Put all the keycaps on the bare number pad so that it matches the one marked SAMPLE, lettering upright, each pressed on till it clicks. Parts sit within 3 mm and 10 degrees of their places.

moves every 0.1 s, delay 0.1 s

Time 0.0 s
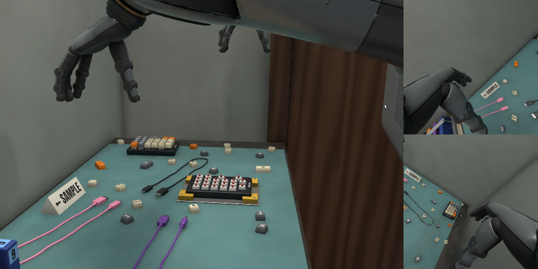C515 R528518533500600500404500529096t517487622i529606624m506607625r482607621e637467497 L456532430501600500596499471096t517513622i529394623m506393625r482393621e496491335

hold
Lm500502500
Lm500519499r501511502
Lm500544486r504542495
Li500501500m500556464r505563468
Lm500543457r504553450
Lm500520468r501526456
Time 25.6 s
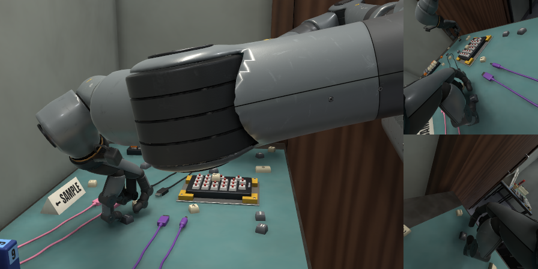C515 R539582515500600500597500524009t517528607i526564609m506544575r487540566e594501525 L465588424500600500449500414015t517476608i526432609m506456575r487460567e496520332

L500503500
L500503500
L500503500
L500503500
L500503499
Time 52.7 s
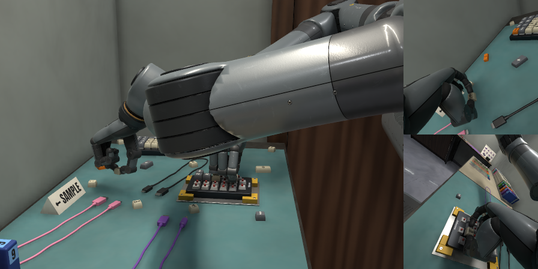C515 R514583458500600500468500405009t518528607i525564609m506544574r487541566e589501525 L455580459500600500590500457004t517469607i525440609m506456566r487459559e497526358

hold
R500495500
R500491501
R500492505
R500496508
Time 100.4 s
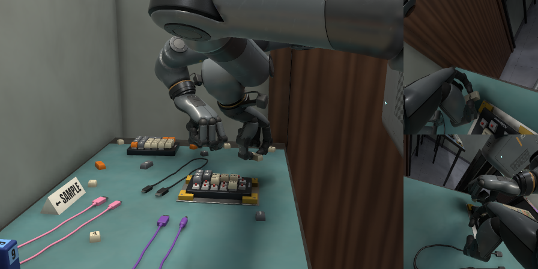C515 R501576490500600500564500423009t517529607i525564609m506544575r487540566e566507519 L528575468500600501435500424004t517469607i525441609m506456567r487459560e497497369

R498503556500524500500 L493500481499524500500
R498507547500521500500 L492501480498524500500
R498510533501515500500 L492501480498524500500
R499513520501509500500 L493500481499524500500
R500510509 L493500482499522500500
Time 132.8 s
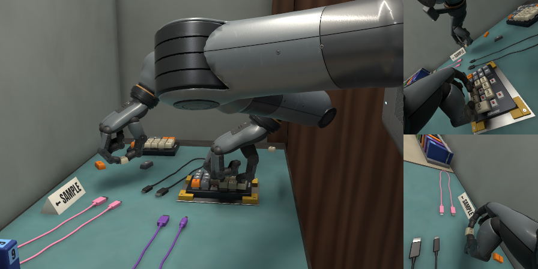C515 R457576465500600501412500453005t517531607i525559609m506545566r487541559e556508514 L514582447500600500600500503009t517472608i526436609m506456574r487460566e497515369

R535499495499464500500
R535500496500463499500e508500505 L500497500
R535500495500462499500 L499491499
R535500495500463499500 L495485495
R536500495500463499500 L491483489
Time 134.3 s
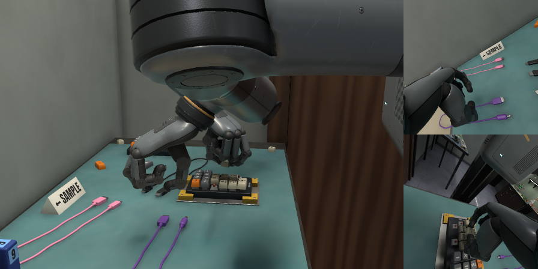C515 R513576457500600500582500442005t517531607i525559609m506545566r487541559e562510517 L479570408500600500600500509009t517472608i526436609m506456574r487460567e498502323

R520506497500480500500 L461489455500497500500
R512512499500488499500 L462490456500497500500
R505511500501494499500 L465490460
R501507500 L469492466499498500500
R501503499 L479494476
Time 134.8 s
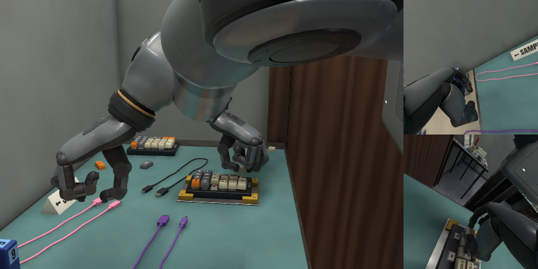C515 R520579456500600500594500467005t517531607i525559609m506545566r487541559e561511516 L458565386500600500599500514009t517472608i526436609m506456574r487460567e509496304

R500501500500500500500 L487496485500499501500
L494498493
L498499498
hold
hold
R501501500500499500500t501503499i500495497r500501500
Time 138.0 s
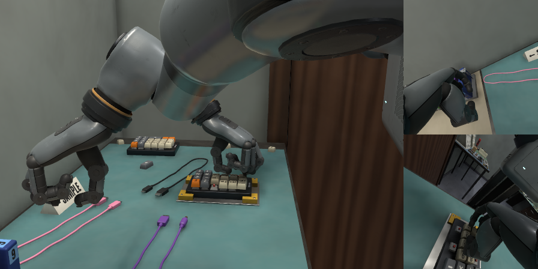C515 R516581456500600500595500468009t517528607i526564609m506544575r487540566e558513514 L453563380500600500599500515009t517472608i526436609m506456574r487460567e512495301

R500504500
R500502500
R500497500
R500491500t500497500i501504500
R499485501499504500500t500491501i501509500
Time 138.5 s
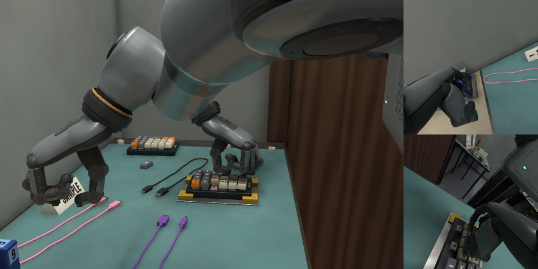C515 R516581456500600500595500468009t517528607i526564609m506544575r487540566e558513514 L453563380500600500599500515009t517472608i526436609m506456574r487460567e512495301

R497484502500509500500t500491502i501509500
R494490505500517500500t500494501
R491496507500525500500t500498499
R489500510500531500500e517494510
R487500511500535500500e519492510 Le500495502
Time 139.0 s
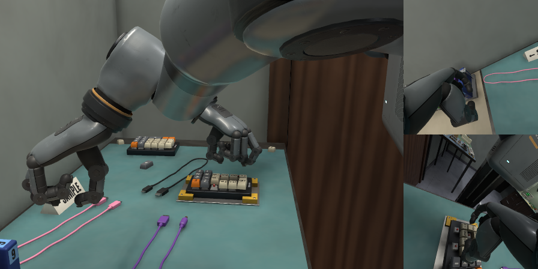C515 R513575458500600500581500442023t517520608i526574609m506544575r487540566e562510517 L453563380500600500599500515009t517472608i526436609m506456574r487460567e512495301

R487499511500537500500e522492511
R487500511499538500500
R487500510499537500500
R486500510500537500500
R487500510500537500500
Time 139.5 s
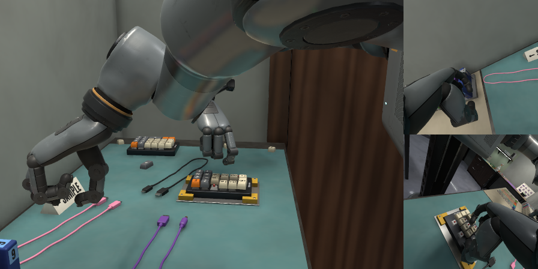C515 R506575464500600500526500403023t517520607i526574609m506544575r487540566e573507522 L453563380500600500599500515009t517472608i526436609m506456574r487460567e512493301

R487500511500537500500e523487506
R487499511500537500500
R487499510500537501500
R488501510500537501500
R488500510500537500500
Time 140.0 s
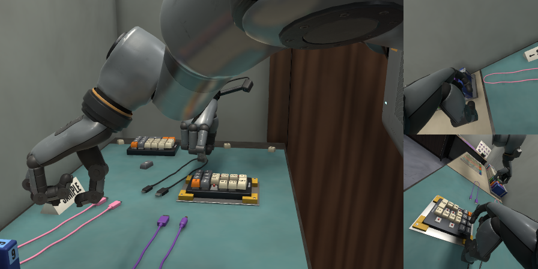C515 R499575470501600500457501410023t517520607i526574609m506544575r487540566e584501525 L453563380500600500599500515009t517472608i526436609m506456574r487460567e512493301

R488500510500537500500
R487500509500537501500
R487500508500537501500
R488500508500537500500
R488501509500537500500
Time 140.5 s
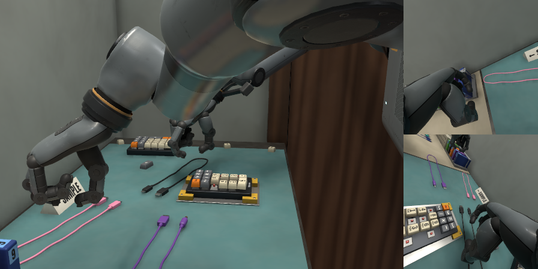C515 R492575476501600500409501458023t517520607i526574609m506544575r487540566e590500525 L453563380500600500599500515009t517472608i526436609m506456574r487460567e512493301

R486501510500537501500
R486501510501537500500e486513500
R486500511501538500500
R486500511501538500500
R486501510501537500500
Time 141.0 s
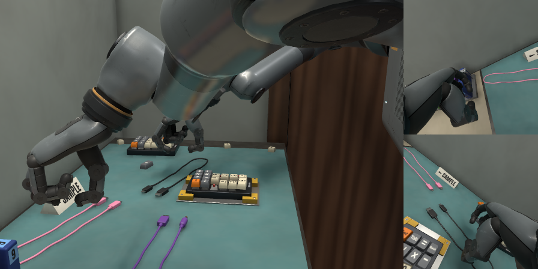C515 R485575481500600499403500526023t517520607i526574609m506544575r487540566e585507525 L453563380500600500599500515009t517472608i526436609m506456574r487460567e512493301

R486501510501537499500
R486500511501538499500
R487500510502538499500e464512485
R487500510502538499500
R486500510501538499500
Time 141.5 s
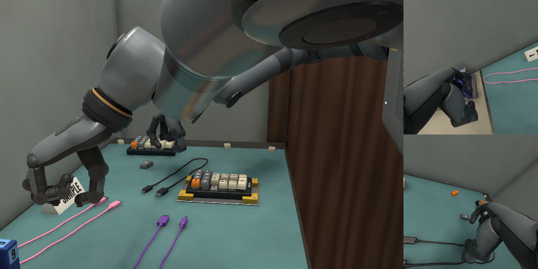C515 R478576487500600499443501582023t517520607i526574609m506544575r487540566e570516520 L453563380500600500599500515009t517472608i526436609m506456574r487460567e512493301

R486500510501538499500
R487500510501537499500
R487501510501537499500e469507475
R487501510501537499500e468497474
R487501509500537499500e468485474
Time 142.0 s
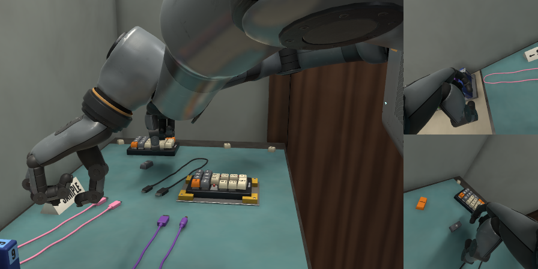C515 R471576493500600499509501600023t517520607i526574609m506544575r487540566e553522509 L453563380500600500599500515009t517472608i526436609m506456574r487460567e512493301

R488502508500533499500e472483475
R489504508501528499500e477487475
R493509506501520500500e482493480
R496511503500513500500
R499510502500506500500
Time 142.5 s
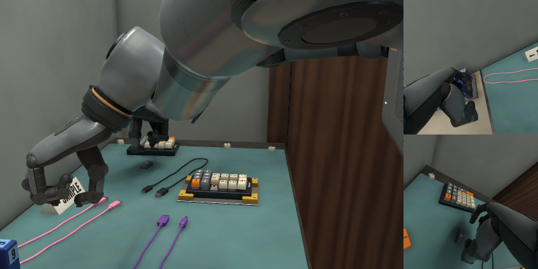C515 R465579497500600500557500582023t517520607i526574609m506544575r487540566e539515496 L453563380500600500599500515009t517472608i526436609m506456574r487460567e512493301

R500506500
R500503500
hold
hold
hold
R500507501
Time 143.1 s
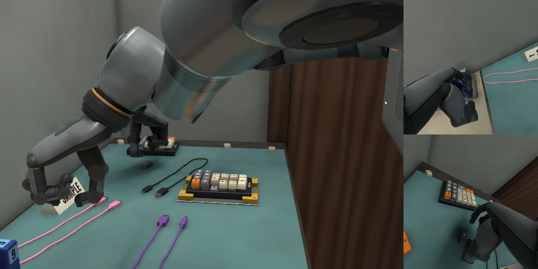C515 R465581497500600500559500581023t517520607i526574609m506544575r487540566e538517494 L453563380500600500599500515009t517472608i526436609m506456574r487460567e512493301

R500514501
R500517500
R500515500
R500510500
R500506500
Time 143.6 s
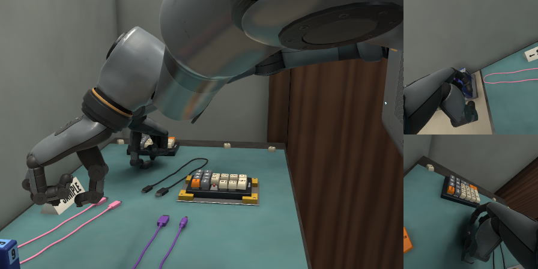C515 R465587497500600500559500581023t517520607i526574609m506544575r487540566e537520493 L453563380500600500599500515009t517472608i526436609m506456574r487460567e512493301

hold
hold
Rt500502500i500497500
Rt500505500i500495500
Ri500495500
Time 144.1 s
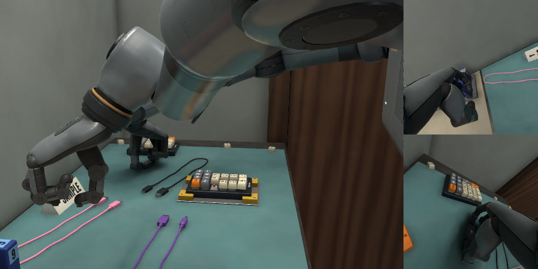C515 R465589497500600500559500581022t517520607i526572609m506544575r487540566e537521492 L453563380500600500599500515009t517472608i526436609m506456574r487460567e512493301

Ri500495500
Rt500499500i500498499
Rt500501499i500497498m500500497r500500498
Rr500500497
R501496500t501504499i500497499m500500497
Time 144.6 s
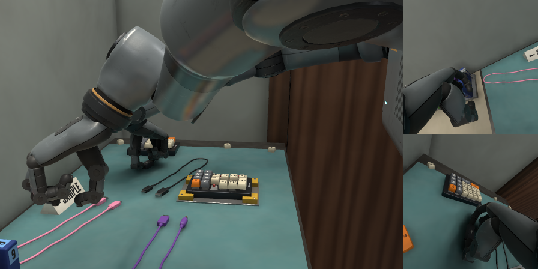C515 R465589497500600500559500581018t517522607i526569609m506544573r487540565e537521492 L453563380500600500599500515009t517472608i526436609m506456574r487460567e512493301

R501491500i500496499m500500497r500500497
R500485500m500500497r500500497
R500482500m500500497
R500487500m500500497r500501498
hold
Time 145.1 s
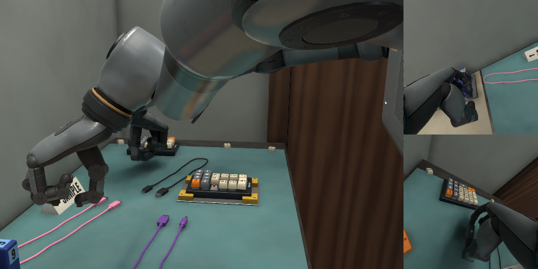C515 R465582497500600500559500581018t518522607i526570609m506544569r487540561e538519494 L453563380500600500599500515009t517472608i526436609m506456574r487460567e512493301

hold
R500501500500499500500m500500499r500501498
R500500500
R500500500500500500500
hold
hold
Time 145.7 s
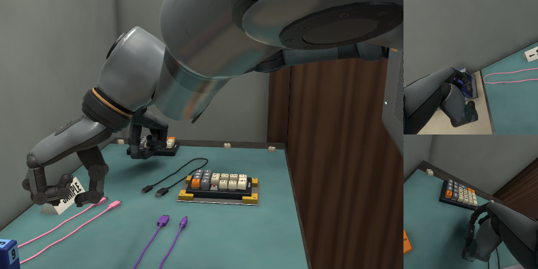C515 R465582497500600500559500581018t518522607i526570609m506544566r487542558e538518494 L453563380500600500599500515009t517472608i526436609m506456574r487460567e512493301

R501491499500497500500
R502484499500493500500
R504483498500488500500
R506487496500483500500
R507492494500478501500
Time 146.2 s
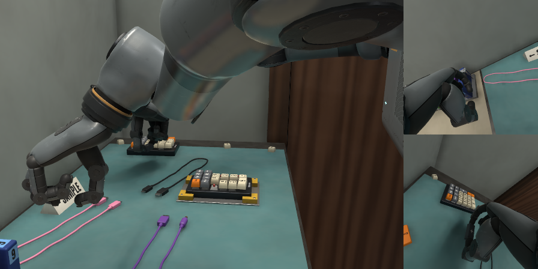C515 R466577496500600500547500588018t518522607i526570609m506544566r487542558e540516498 L453563380500600500599500515009t517472608i526436609m506456574r487460567e512493301

R508497494500474500500
R509500494500473500500e518491520
R509500493499473500500e519490519
R509499493499473500500e520492518
R509499494500474500500e521491517
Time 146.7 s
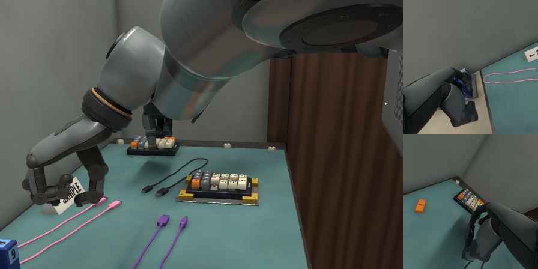C515 R470575493500600500501500600018t518523607i526570609m506544566r487542558e549511508 L453563380500600500599500515009t517472608i526436609m506456574r487460567e512493301

R509500494500474501500
R508499493500473501500
R508500493499473500500
R509500494499473500500
R509500494500473500500
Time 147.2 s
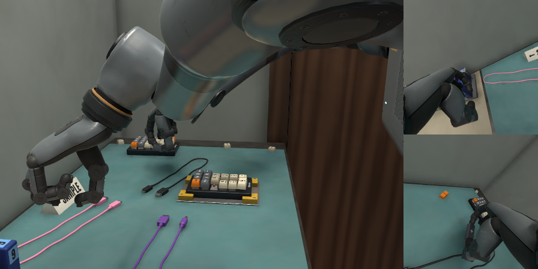C515 R475576489500600500453500588018t518523607i526570609m506544566r487542558e560507516 L453563380500600500599500515009t517472608i526436609m506456574r487460567e512493301

R509499494500474501500
R508499494499474501500e524490511
R508499494499473500500e524489510
R508499494500473500500e521492507
R509500494500474501500e521493506
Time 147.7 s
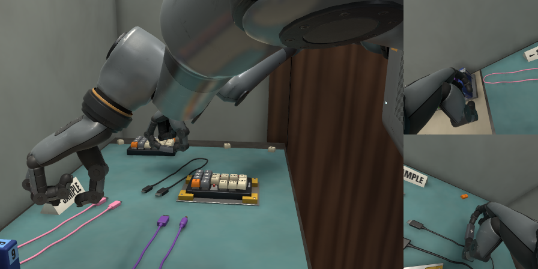C515 R479575486500600500416500554018t518523607i526570609m506544566r487542558e573503522 L453563380500600500599500515009t517472608i526436609m506456574r487460567e512493301

R509500494499474501500
R508499494499473500500
R508499494500473500500
R508499494500474501500
R508500494499474501500
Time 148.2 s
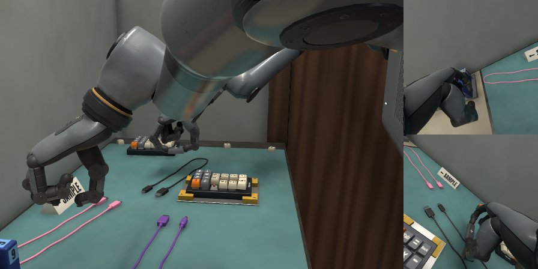C515 R484575483500600501400500507018t518523607i526570609m506544566r487542558e583500524 L453563380500600500599500515009t517472608i526436609m506456574r487460567e512493301

R508499494499473500500
R508499494500473500500
R508500495500474500500
R508500495500474500500e496487497
R508500495500473500500
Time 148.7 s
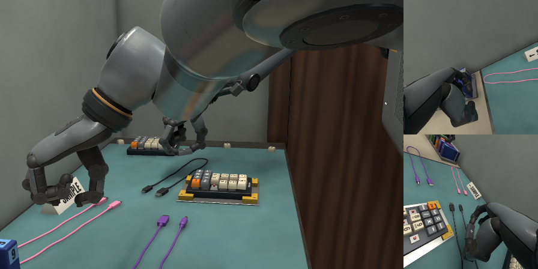C515 R488576479500600500409500459018t518523607i526570609m506544566r487542558e587495524 L453563380500600500599500515009t517472608i526436609m506456574r487460567e512493301

R508500494500473500500
R508501493500473500500
R508500493501473500500
R509500494501473500500
R509500494500472500500
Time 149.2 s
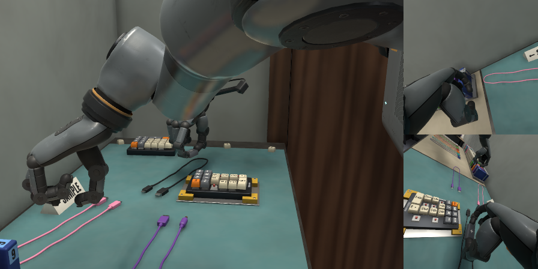C515 R492576476500600501440500420018t518523607i526570609m506544566r487542558e583493523 L453563380500600500599500515009t517472608i526436609m506456574r487460567e512493301

R509500494500473500500
R508500493500473499500
R508500494500473499500
R508500494500473500500e484506496
R509501494500473500500e484503495
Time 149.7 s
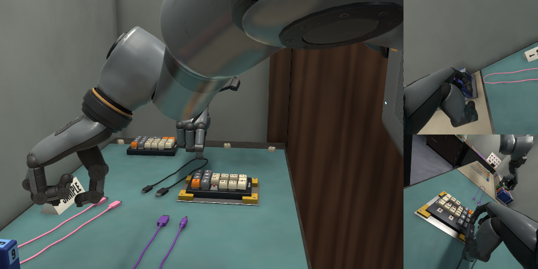C515 R497575472500600500486500401018t518523607i526570609m506544566r487542558e577497523 L453563380500600500599500515009t517472608i526436609m506456574r487460567e512493301

R508500494500473500500
R508500493501473500500
R508500493501473500500
R508500494500473499500
R509500494500474499500e483502492
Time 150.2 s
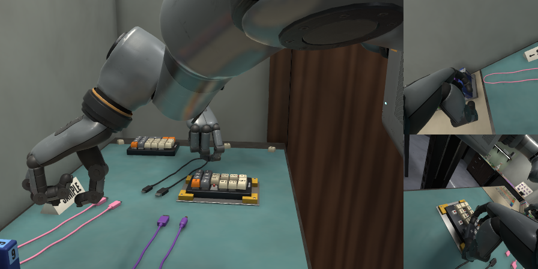C515 R501575469499600500536500407018t518523607i526570609m506544566r487542558e568500520 L453563380500600500599500515009t517472608i526436609m506456574r487460567e512493301

R508500493500474500500
R508500493500473500500
R508500494500473500500
R509500494501473500500
R509500493501474500500e488499492
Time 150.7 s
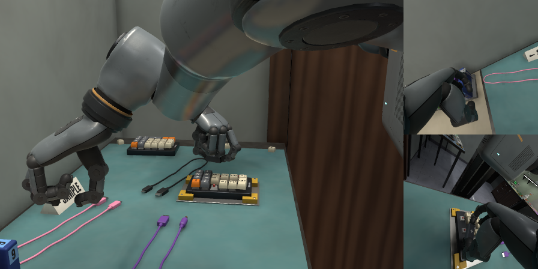C515 R506575465500600499576499435018t518523607i526570609m506544566r487542558e560502516 L453563380500600500599500515009t517472608i526436609m506456574r487460567e512493301

R508500494500476500500
R506501495500480500500
R505506496500486500500
R503511498500491500500
R502511499500496500500
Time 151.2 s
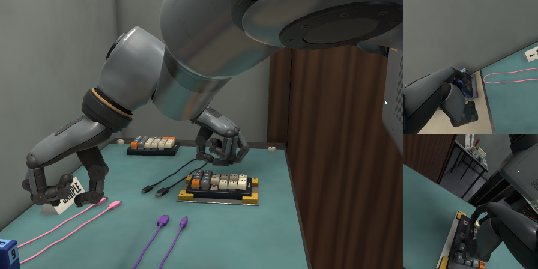C515 R509577463500600500594500467018t518523607i526570609m506544566r487542558e555503513 L453563380500600500599500515009t517472608i526436609m506456574r487460567e512493301

R500506500
R500502500
hold
Rt499503499i500496499
hold
hold
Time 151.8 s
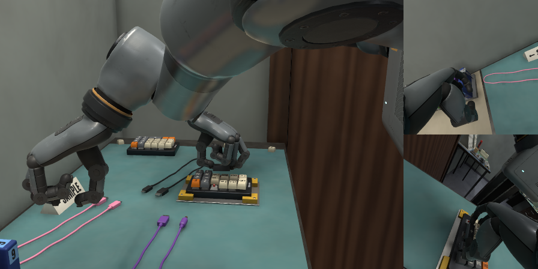C515 R509580463500600500595500469018t517523607i526570609m506544566r487542558e554505512 L453563380500600500599500515009t517472608i526436609m506456574r487460567e512493301

R500502500500499500500
R500503500
R500503500
R500503500
hold
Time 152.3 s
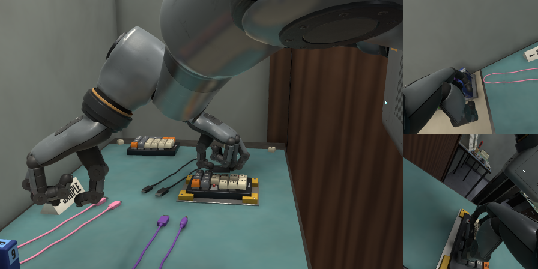C515 R509580463500600500595500470018t516523607i526570609m506544566r487542558e554505512 L453563380500600500599500515009t517472608i526436609m506456574r487460567e512493301

R500501500t501502499i500497499
Rt500501500i500499500
Rt500499500i500501500
Rt500498500
Rt500497500i500502500
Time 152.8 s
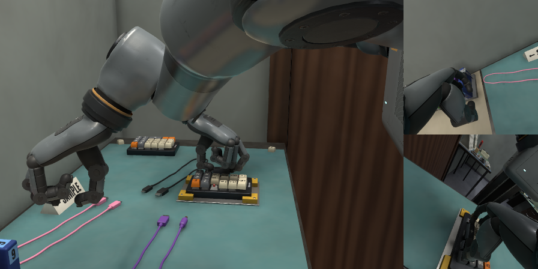C515 R509581463500600500595500470018t516523607i526570609m506544566r487542558e554505512 L453563380500600500599500515009t517472608i526436609m506456574r487460567e512493301

Rt500497500i500503500
Rm500500501r500500501
Rm500500504r500499504
Rt501500500m500500506r500499505
Rm500500506r500499505
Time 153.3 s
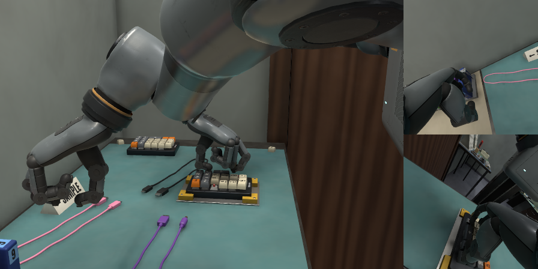C515 R509581463500600500595500470023t516519607i526574609m506544568r487542560e554505512 L453563380500600500599500515009t517472608i526436609m506456574r487460567e512493301

Rm500500504r500499504
Rm500500503r500499503
Rr500500502
hold
R500499500
R499497500
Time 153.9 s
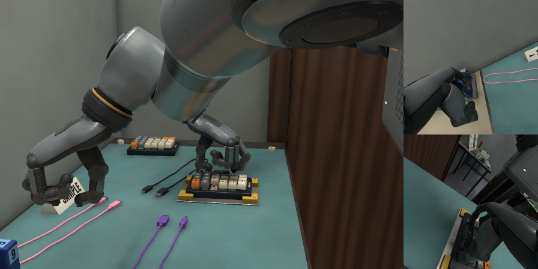C515 R509581463500600500595500470023t517519607i526574609m506544575r487540566e554505512 L453563380500600500599500515009t517472608i526436609m506456574r487460567e512493301

R493496500
R488497500
R486500500
R488502500
R494504500e495500496
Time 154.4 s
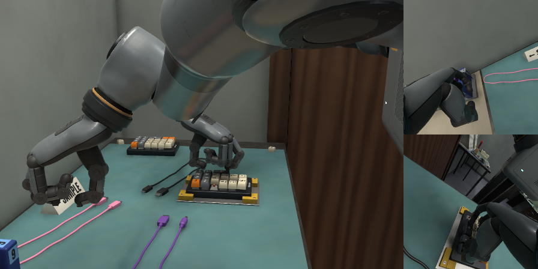C515 R505580463500600500595499470023t517519607i526574609m506544575r487540566e551506510 L453563380500600500599500515009t517472608i526436609m506456574r487460567e512493301

R499505500
R500504500
R500502500
R500497500
R499491501t500503500i500498500
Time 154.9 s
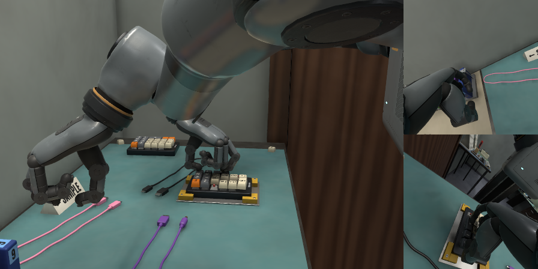C515 R503581463500600500595500470023t517519607i526574609m506544575r487540566e550506509 L453563380500600500599500515009t517472608i526436609m506456574r487460567e512493301

R499486502501502500500t500505500i499495500
R498485504501505500500
R495490508502511500500i499495500
R491497512502517500500
R488501515501521499500t500501500e505499504
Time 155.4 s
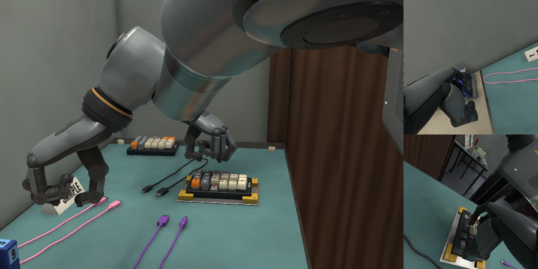C515 R502575465500600502593500462016t517524607i526569609m506544575r487540566e551504510 L453563380500600500599500515009t517472608i526436609m506456574r487460567e512493301

R487501517501523499500t500502500e505497504
R487500518502524499500t500499500i500497499m500500499
R488499518502525499500t500501500i500499500m500500501
R488500518502525499500i500499500m500499500
R487500518501525499500i500501500m500500501
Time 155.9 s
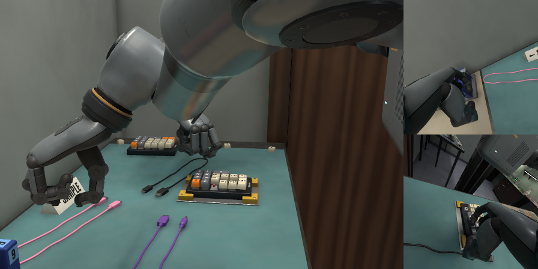C515 R496576474503600504568501427013t517525607i526565608m506544574r487540566e554503512 L453563380500600500599500515009t517472608i526436609m506456574r487460567e512493301

R487500518501524498500i500501500
R487500518501524498500e505497503
R487500517502525498500
R487500518502525498500
R487500518501524498500
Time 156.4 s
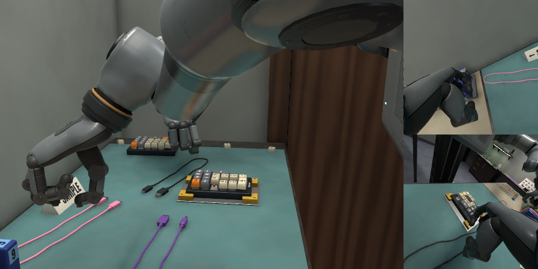C515 R489576484509600504528502404013t517526608i526566609m506544575r487540566e558503514 L453563380500600500599500515009t517472608i526436609m506456574r487460567e512493301

R487500518500524498500
R487500518500524497500
R488501518500524497500e503497502
R488501517500525497500
R487500517500525497500
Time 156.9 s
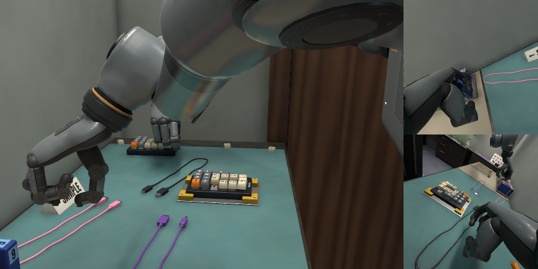C515 R482576493515599500483502401013t517526608i526566609m506544575r487540566e560503516 L453563380500600500599500515009t517472608i526436609m506456574r487460567e512493301

R487500518500524497500
R488500518499524497500
R488500518499525497500
R488500518499525497500
R487500518498524497500e501495500
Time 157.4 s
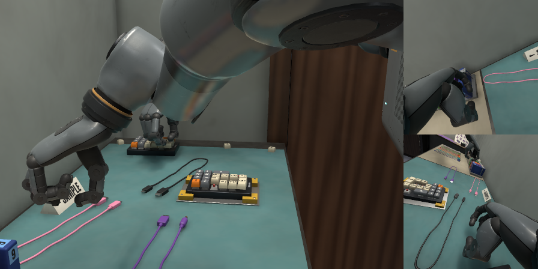C515 R476576502519598491441504419013t517526608i526566609m506544575r487540566e562503517 L453563380500600500599500515009t517472608i526436609m506456574r487460567e512493301

R487500518498524497500e500495500
R487500518498524497500
R488500518498525498500
R488500518497525498500
R488500518497524499500
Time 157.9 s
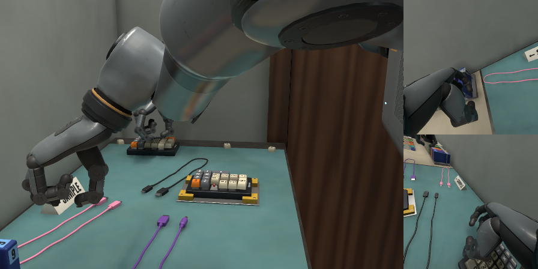C515 R469576512517596478411506454013t517526608i526566609m506544575r487540566e563502517 L453563380500600500599500515009t517472608i526436609m506456574r487460567e512493301

R488501517497524499500
R488500517497524499500e500493500
R488500518497525499500
R488500518498525499500
R488501517498524500500
